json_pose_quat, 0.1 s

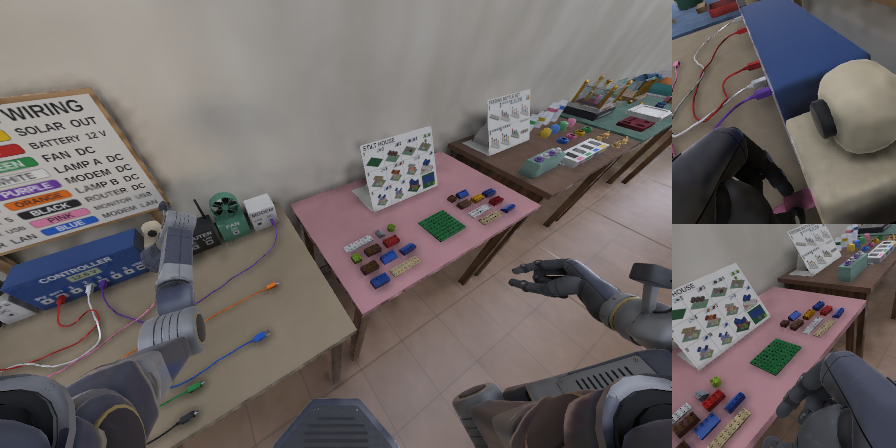R 359 -382 260, 45 56 -69, 78 -63 0, 9, tips 15 30 124, 15 64 126, 6 44 75, -10 40 66, -22 39 59. L 552 566 44, 31 17 -93, 54 -84 2, 4, tips 17 -33 124, 16 -60 125, 6 -45 63, -10 -43 56, -22 -42 51. Base. Head 0 46. Camera 113 0 673, 70 0 -72, 0 -100 0
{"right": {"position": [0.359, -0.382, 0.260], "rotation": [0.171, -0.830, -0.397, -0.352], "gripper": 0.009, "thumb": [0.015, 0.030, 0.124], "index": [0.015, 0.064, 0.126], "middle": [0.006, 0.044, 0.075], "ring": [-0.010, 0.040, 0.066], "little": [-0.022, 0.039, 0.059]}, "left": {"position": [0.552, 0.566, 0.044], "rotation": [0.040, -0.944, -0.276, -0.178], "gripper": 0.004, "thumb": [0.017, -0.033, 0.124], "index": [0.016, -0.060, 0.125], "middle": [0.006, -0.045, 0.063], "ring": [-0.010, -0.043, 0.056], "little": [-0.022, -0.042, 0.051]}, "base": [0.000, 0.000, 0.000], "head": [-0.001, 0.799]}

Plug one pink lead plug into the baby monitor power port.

{"right": {"position": [0.363, -0.372, 0.257], "gripper": 0.011, "thumb": [0.015, 0.028, 0.124], "index": [0.015, 0.066, 0.126], "little": [-0.021, 0.039, 0.059]}, "left": {"position": [0.551, 0.566, 0.044], "rotation": [0.040, -0.943, -0.277, -0.178], "gripper": 0.000, "thumb": [0.019, -0.041, 0.122], "index": [0.017, -0.052, 0.123], "ring": [-0.010, -0.043, 0.055]}}
